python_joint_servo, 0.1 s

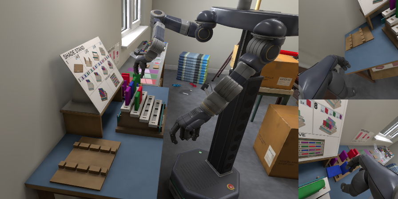R joints 36 99 -108 101 68 -102 145, 474 -257 215, 7 -6 -100, 19 -98 7, 40, tips 15 19 124, 24 74 125, 6 74 125, -10 40 66, -21 39 60. L joints -6 36 44 100 4 -101 -48, 503 329 181, 0 0 -100, -98 21 0, 58, tips 15 -10 124, 24 -84 126, 7 -83 126, -10 -40 66, -21 -39 60. Torso joints 622. Base. Camera 860 795 644, -35 -81 -47, -92 38 5
right.servo_j([0.622, 1.720, -1.886, 1.761, 1.193, -1.785, 2.533])
right.gripper.move(0.040)
right.move_thumb(0.015, 0.019, 0.124)
right.move_index(0.024, 0.074, 0.125)
right.move_middle(0.006, 0.074, 0.125)
right.move_ring(-0.010, 0.040, 0.066)
right.move_little(-0.021, 0.039, 0.060)
left.servo_j([-0.105, 0.620, 0.765, 1.738, 0.063, -1.763, -0.837])
left.gripper.move(0.058)
left.move_thumb(0.015, -0.010, 0.124)
left.move_index(0.024, -0.084, 0.126)
left.move_middle(0.007, -0.083, 0.126)
left.move_ring(-0.010, -0.040, 0.066)
left.move_little(-0.021, -0.039, 0.060)
torso.move(0.622)
base.move(0.000, 0.000, 0.000)

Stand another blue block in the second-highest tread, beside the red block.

right.servo_j([0.696, 1.671, -1.913, 1.690, 1.214, -1.754, 2.568])
right.gripper.move(0.039)
left.servo_j([-0.103, 0.624, 0.763, 1.739, 0.061, -1.767, -0.836])
left.move_thumb(0.015, -0.011, 0.124)
left.move_middle(0.007, -0.083, 0.125)
left.move_little(-0.021, -0.038, 0.060)
torso.move(0.621)
